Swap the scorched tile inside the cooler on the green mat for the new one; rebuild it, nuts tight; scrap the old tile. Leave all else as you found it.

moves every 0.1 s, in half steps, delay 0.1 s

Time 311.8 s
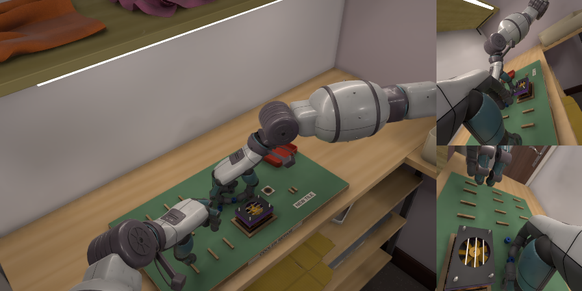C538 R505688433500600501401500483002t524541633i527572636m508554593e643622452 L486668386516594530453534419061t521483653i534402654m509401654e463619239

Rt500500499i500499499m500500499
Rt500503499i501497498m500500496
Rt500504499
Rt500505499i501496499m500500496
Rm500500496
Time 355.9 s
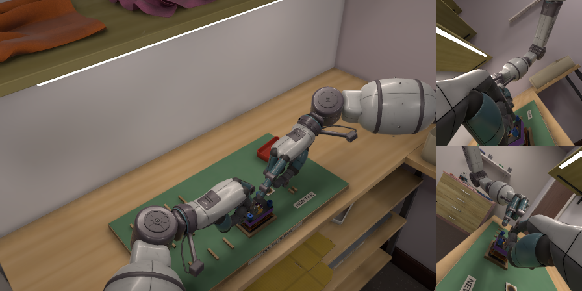C538 R531677433465589471432454443000t544596617i540636650m508550580e675629445 L514666405551575543442567453000t530446600i526440654m508445593e475646261

R496528499
R500524500 L500500500
R500522500
R502520500
Ri499495502
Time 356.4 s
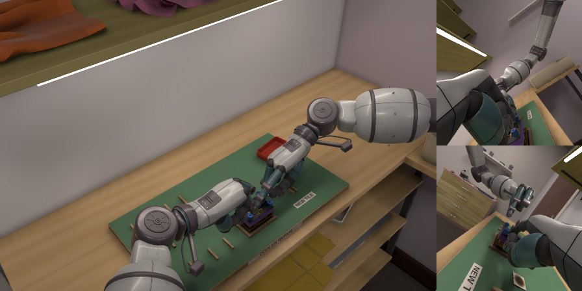C538 R530685433465589471432454443000t544596617i541640648m508550580e672633444 L514666405550575543442567453000t530446600i526440654m508445593e475647261

R500510498i499493503
hold
Ri499491503
Ri499490504
Ri499490504
hold
Ri499489504 L498500502
Ri499488504
Ri499487505
hold
Ri498487505
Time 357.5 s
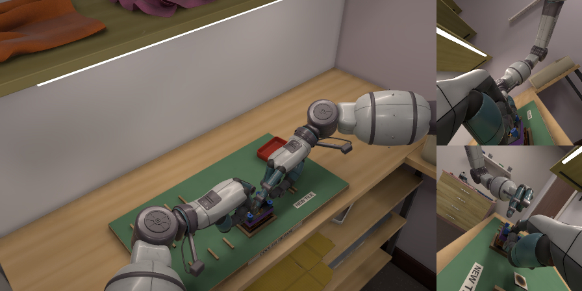C538 R530685433464588470433453443000t544596617i541639648m508550580e673634443 L514666405551575543442567453000t530446600i526440654m508445593e475647261

Ri498486505 L498506500
Ri498486505 L500516500
Ri499486505 L500524502
Ri499485505 L500526502
L492520502e500502498
Ri499485505 L481510498e495496497
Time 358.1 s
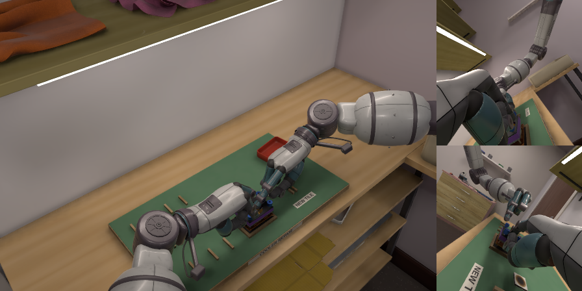C538 R530685433463588470433453443000t544596617i540638649m508550580e673634443 L514670405551575543442567453000t530446600i526440654m508445593e476648261

L474502503e494494501
Ri498484505 L474502513e498498511
L482504524e498502521
L496504529e501504524
L509504527
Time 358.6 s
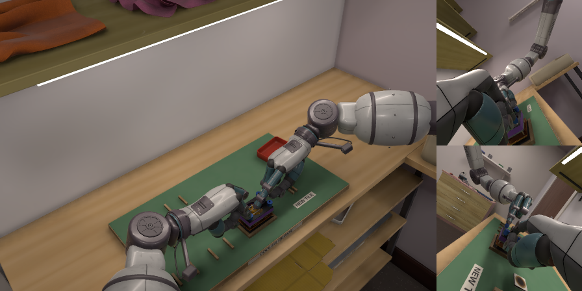C538 R530684433463588470433452443000t544596617i540637649m508550580e673634443 L510671406551574544442567453000t530446600i526440654m508445593e475648263

Ri499484504 L522504518
L527506505
L527504491
L517504480
L503504475
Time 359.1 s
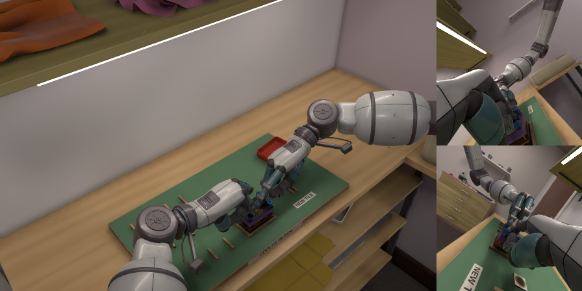C538 R530685433463588469433452444000t544596617i540636649m508550580e673634443 L514671409551575543442567453000t530446600i526440654m508445593e476649265

Ri498484505 L490504478
L481504485i500502499
L475504499
L476504511
L482504522e494498520
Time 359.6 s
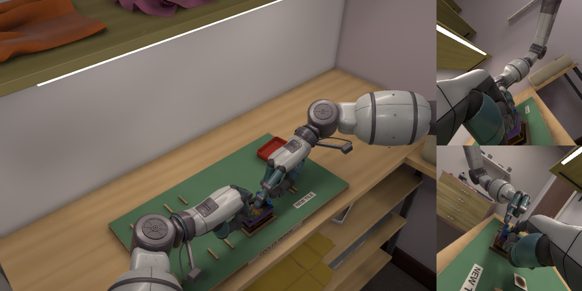C538 R530684433463588470433452444000t544596617i540636649m508550580e673634443 L512671404551574544442567453000t530446600i526439654m508445593e476648261

L493504528e495500525
L507504525i500501500e500502520
Ri498484505 L520504519e505506513
L525506505e504504499
L525506493i500500499
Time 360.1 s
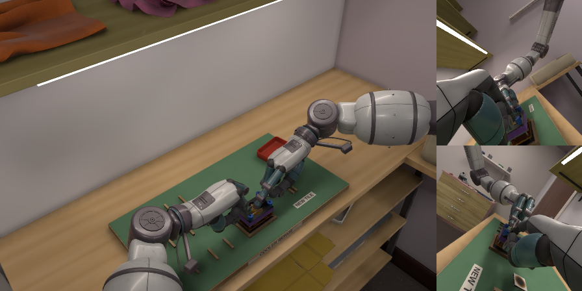C538 R530684433463588470433452443000t544596617i540636649m508550580e673634443 L511670409551574543442567453000t530446600i526441653m508445593e476649266

L517506482
L506506476
L491506477i500499500
L481504485
L475504497
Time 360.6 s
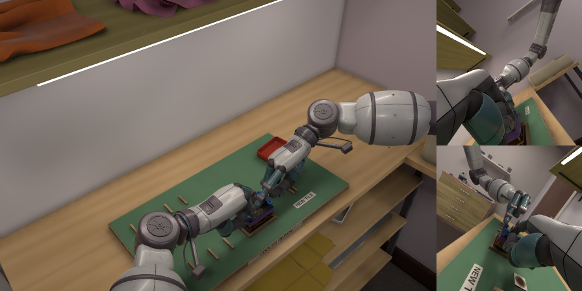C538 R530684433463588470433452444000t544596617i540636649m508550580e673634443 L514671405550575544442567453000t530446600i526440654m508445593e476648261

L474504511
Ri499484505 L482504522
L495504527
L509506525
L520506519e500502512
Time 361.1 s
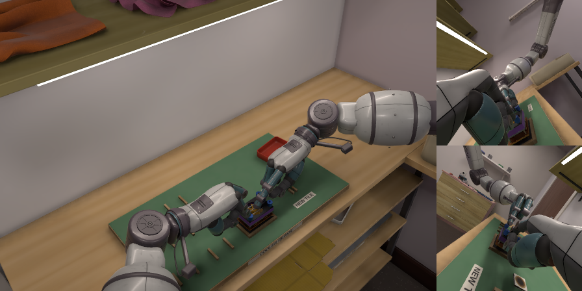C538 R530684433463588470433452443000t544596617i540636650m508550580e673634443 L510671407551574543442567453000t530446600i526440654m508445593e476649264

L524506506
L523506493
Ri498485505 L517506480
L506506476i499498500
L492506479
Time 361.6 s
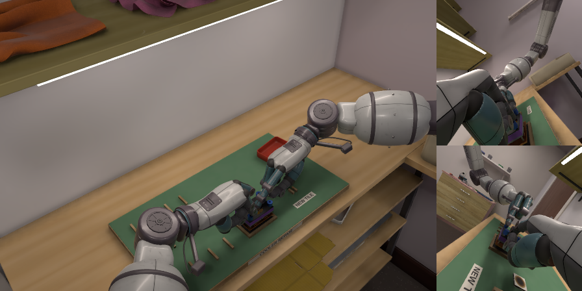C538 R530684433463588469433452444000t544596617i541636650m508550580e673634443 L514671408550575543442567453000t530446600i526440654m508445593e476649264

L479504486i499498500
Ri498485504 L478504492
L485504497i499498500
hold
hold
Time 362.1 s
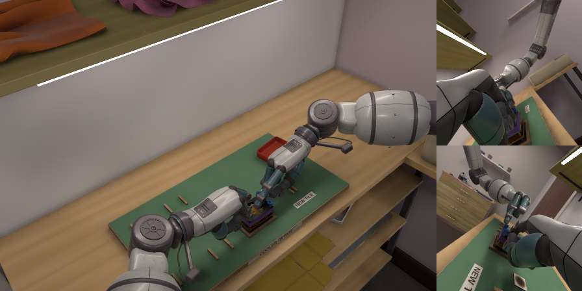C538 R530684433463588470433452444000t544596617i540636650m508550580e673634443 L512671404551574544442567453000t530446600i526439654m508445593e476648261

Li499498500
R500516502 L496502503
L490502510
L485504519i499498500
L491504526i499497500
L501504528e499502525
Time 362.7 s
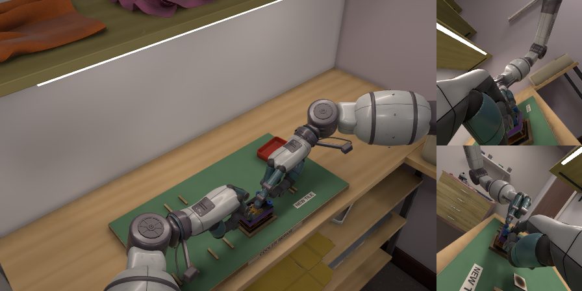C538 R530684433463588470433452443000t544596617i540636650m508550580e672634443 L510671405551574544442567453000t530446600i526439654m508445593e476648262

L517504523e499502516
L523504512
L526506497i499496501
L520504486i499495501
L510504478
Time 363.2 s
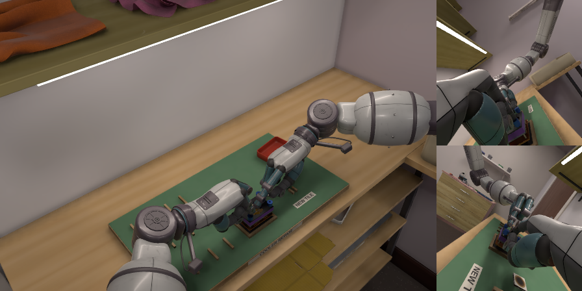C538 R530684433463588469433452443000t544596617i540636650m508550580e672634443 L513671409551575543442567453000t530446600i526439654m508445593e476649265

L497504476
L484504483
L474502493
L471502508
L477502519
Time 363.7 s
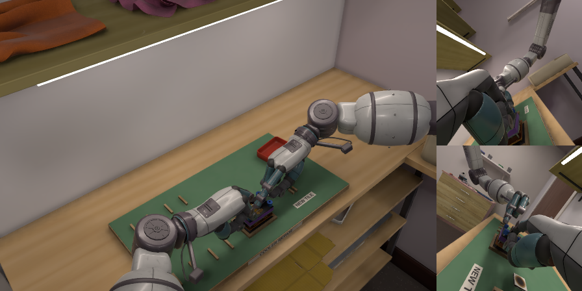C538 R530684433463588470433452443000t544596617i540636650m508550580e673634443 L513671404551575544442567453000t530446600i525437655m508445593e476649261

L489504527
L501504528e496500523
L515504524
L523504514
L526504499
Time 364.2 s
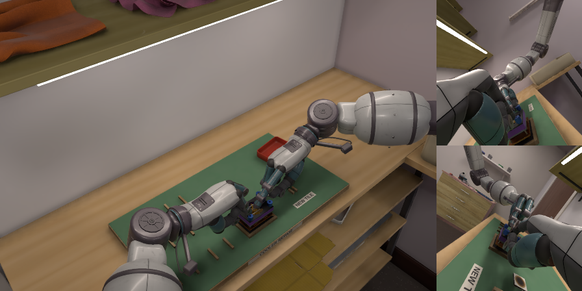C538 R530684433463588470433452443000t544596617i540636650m508550580e672634443 L511671409551575543442567453000t530446600i526439654m508445593e475649266

L522504486
L510504478
L495502476i499496501
L482502483
L474502493
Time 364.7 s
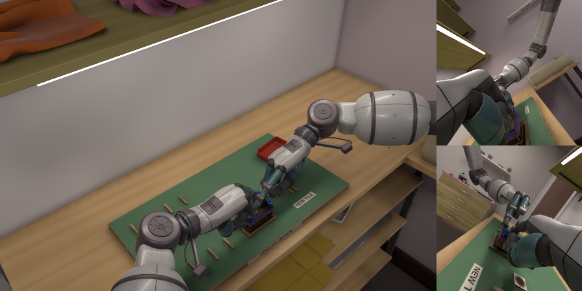C538 R530684433463588469433452444000t544596617i540636650m508550580e673634443 L515671406550575543442566453000t530446600i525437654m508445593e476649262

L473502507i499498500
L477502519
L489504527
L501504528e496500523
L514504522
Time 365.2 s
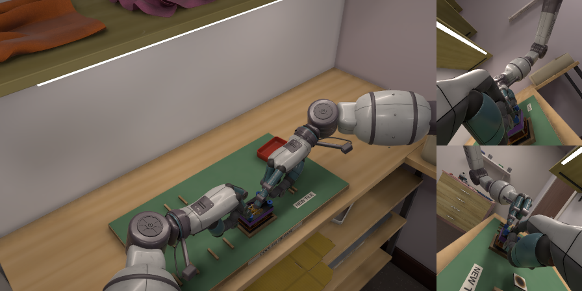C538 R530684433463588470433452443000t544596617i540636650m508550580e673634443 L510671407551574544442567453000t530446600i525438654m508445593e476649264

L521504512i499497500
L524506499
L522504488
L512504477i499496501
L499504476
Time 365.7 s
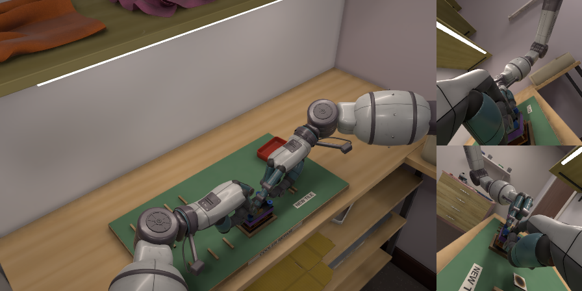C538 R530684433463588469433452443000t544596617i540636650m508550580e672634443 L514671408550575543442567453000t530446600i526439654m508445593e476649264

L484502483
L474502493
L473502507
L477500517i500499500
L485490517
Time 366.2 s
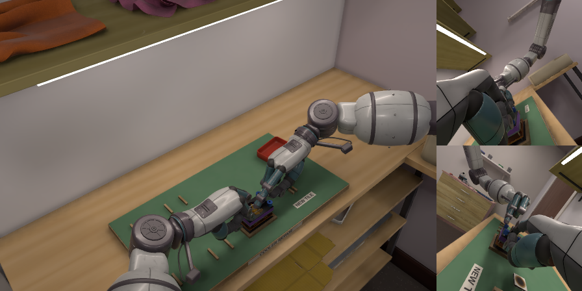C538 R530684433463588470433452443000t544596617i540636650m508550580e673634443 L511671404551575544442567453000t530446600i525436655m508445593e476649261

L496478509e489486504
L518470497i500498500
L533470490i499500500
L527482491i500501500
L511492496
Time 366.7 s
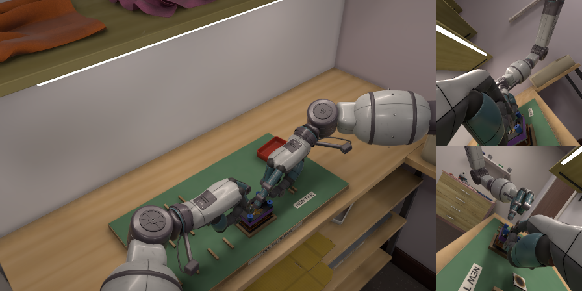C538 R530684433463588470433452443000t544596617i540636650m508550580e672634443 L513666405550575543442566452000t530446600i526439654m508445593e474646262

hold
hold
hold
hold
L498502502
hold
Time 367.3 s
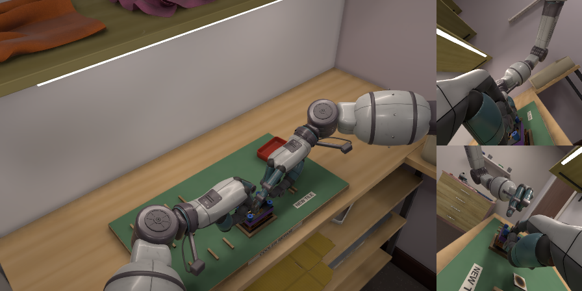C538 R530684433463588470433452443000t544596617i540636650m508550580e672634443 L514665405550575543442567453000t530446600i526440654m508445593e474646261

L499504504
hold
hold
hold
L487502515
L475504527
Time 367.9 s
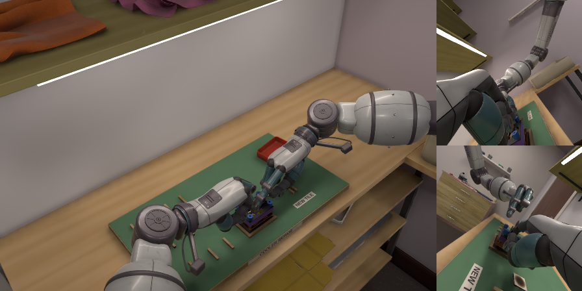C538 R530684433463588470433452443000t544596617i540636650m508550580e672634443 L514665405551575543442567453000t530446600i526440654m508445593e474646261

L467504539
L469506539e495500540
L479504527
hold
hold
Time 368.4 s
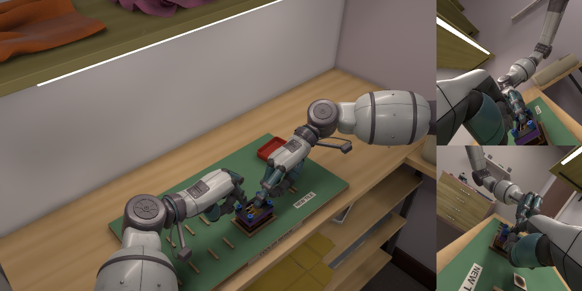C538 R530684433463588469433452443000t544596617i540636649m508550580e673634443 L508666412551575543442567453000t530446600i526440654m508445593e474647269

L500500502500500500500
L500500502
L500508502
L500518500
L500526500500498500500
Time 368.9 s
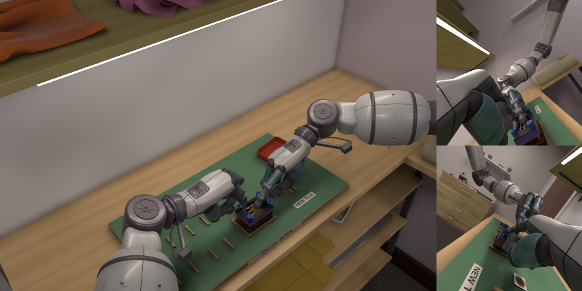C538 R530684433463588470433452443000t544596617i540636649m508550580e673634443 L508667412551575543442567453000t530446600i526440654m508445593e474647269

L500528500
L492522502
Ri498485505 L482512500
L474504503
L474504513i500502499
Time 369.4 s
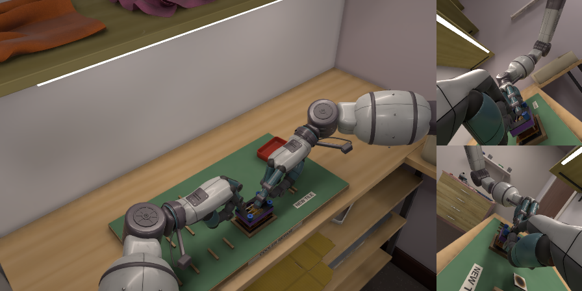C538 R530684433463588470433452443000t544596617i540636650m508550580e673634443 L507671412550574544443567453000t530446600i526438654m508445593e476649269

L480504524i500503499
Ri498485504 L492506530i500503499e497498527
L507506527i500501500e498500521
L520506519i501503499e500502512
L525506505i500502499
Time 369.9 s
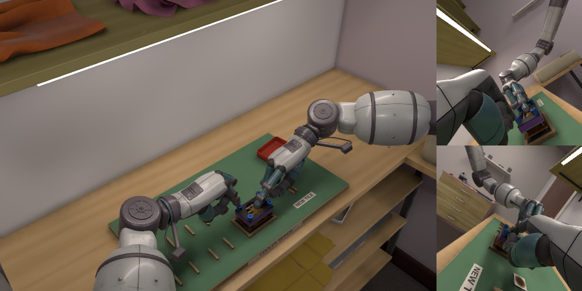C538 R530684433463588470433452443000t544596617i540636649m508550580e672634443 L505671416550574544443567452000t530446600i526440654m508445593e475649273

L525506491
L515506481
L503506475i500501500
L488504478
L479506486
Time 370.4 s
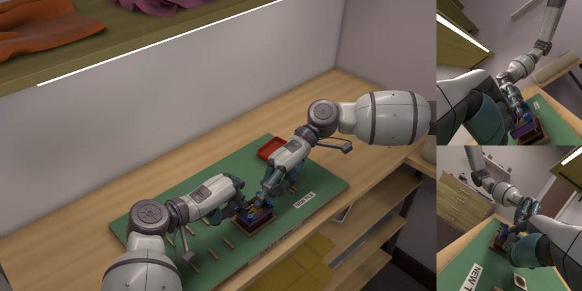C538 R530684433463588469433452443000t544596617i540636649m508550580e673634443 L509671413550575544443567452000t530446600i526440654m508445593e475649270

L473504499i500503499
L474504511
L480504522i501504499
L494506530
L509506527
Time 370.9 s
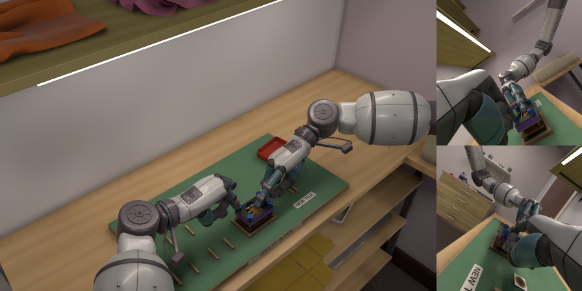C538 R530684433463588470433452443000t544596617i540636650m508550580e672634443 L504671414551574544443567453000t530446600i526441654m508445593e475649271

L520506519e500502512
Ri499485505 L525508505
L523508493
L515508483
L504508477i499501500
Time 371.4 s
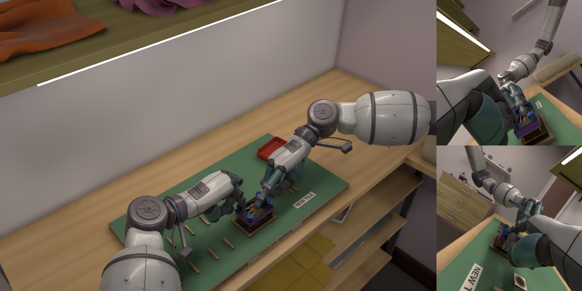C538 R530684433463588469433452443000t544596617i541636650m508550580e673634443 L508670416550575544443567452000t530446600i526441653m508445593e475649273

L491506477i499501500
Ri497484505 L479506484i500503499
L473504497
L474504511
Ri497484504 L482504524i501506498
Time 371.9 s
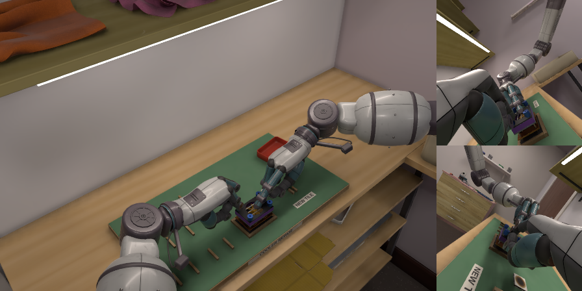C538 R530684433463588470433452443000t544596617i540636650m508550580e673634443 L505671412550574544443567453000t530446600i525438654m508445593e475649269

L496506529e497498527
L509506527
L518506517
Ri498485504 L523508504
L523508491i500502499
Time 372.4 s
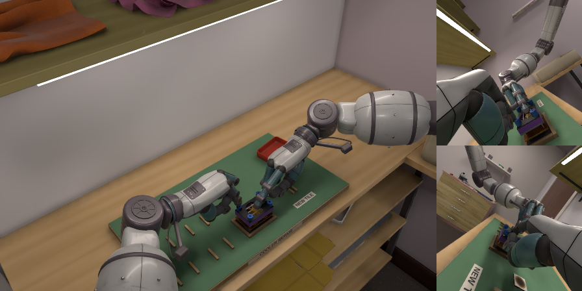C538 R530684433463588470433452443000t544596617i540635650m508550580e672634443 L506670417550574544443567452000t530446600i526442653m508445593e475649274

L515508483
L506508478
Ri498485505 L492508479i500501500
L479506486i500501500
Ri498485505 L473506497
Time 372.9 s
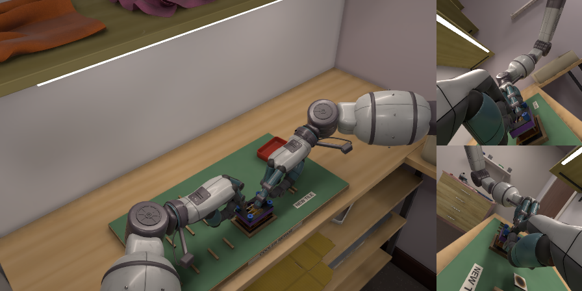C538 R530684433463588470433452443000t544596617i540636649m508550580e673634443 L508671412550574544443567452000t530446600i526439654m508445593e476649269

L474506511i501506498
L481506516
L488506512i501506498
Li501506498
hold
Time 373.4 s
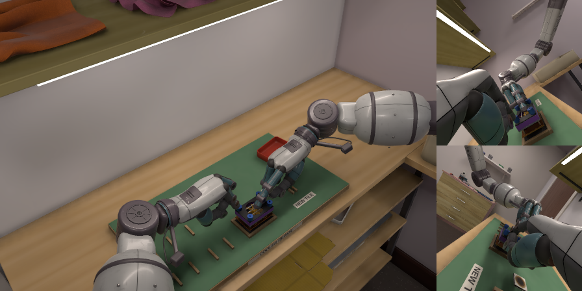C538 R530684433463588470433452443000t544596617i540636650m508550580e673634443 L504671414551574544443567453000t530446600i526440654m508445593e475649271

hold
L503506514e496496511
L507506523
L514506522
L523508512
L526508499i500502499
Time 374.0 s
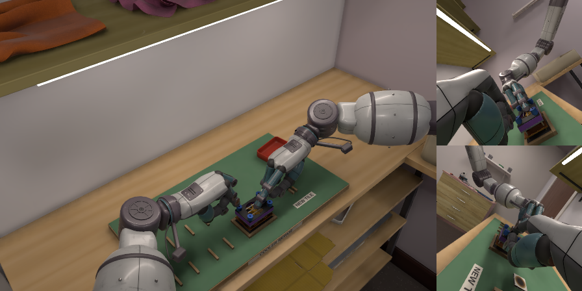C538 R530684433463588470433452443000t544596617i540636650m508550580e672634443 L505671416550574544443567452000t530446600i526442653m508445593e475649274

Ri497485504 L522508488
L510508478
L499508476i500501499
L484508483
L474506491i500501500
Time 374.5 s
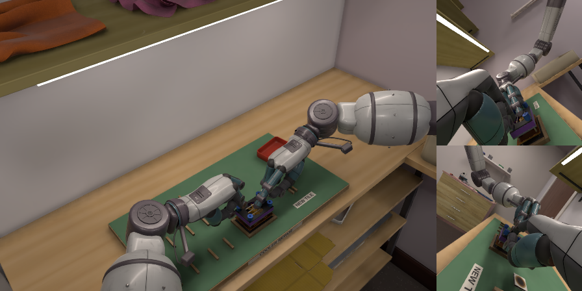C538 R530684433463588469433452443000t544596617i540636649m508550580e673634443 L509671413550574544443567452000t530446600i526441653m508445593e476649270

L473504505i500501500
L477504519
L489504529
L500506531e497498527
Ri498486505 L515506524
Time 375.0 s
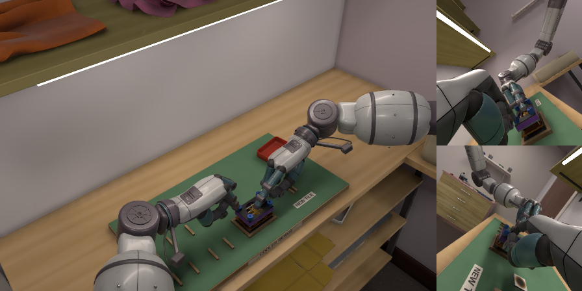C538 R530684433463588470433452443000t544596617i540636649m508550580e672634443 L504671414550574544443567453000t530446600i526442653m508445593e475649272

L525508511
L528508497
Ri498485505 L522506486
L508504478i500501499
L495504474i500502499
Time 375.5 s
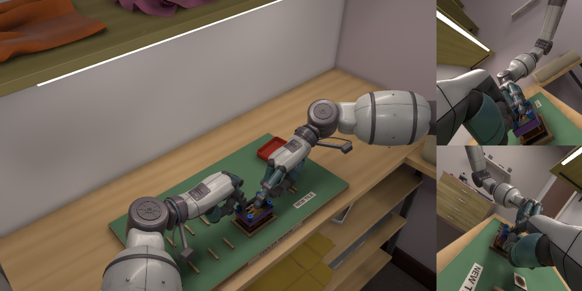C538 R530685433463588469433452443000t544596617i540637650m508550580e673634443 L508671416550575544443567452000t530446600i526439654m508445593e476650272

L482504481i500503499
L474502491i500505499
Ri498485504 L473502507i501507498
L477504519i501506498
L489506527
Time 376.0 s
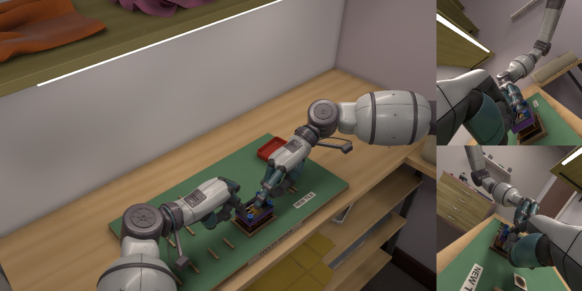C538 R530684433463588470433452443000t544596617i540636650m508550580e673634443 L505671412550574544443567452000t530446600i526439654m508445593e475649269

L499506529e497498525
L515506524
L523508516
L527508501
L522508490
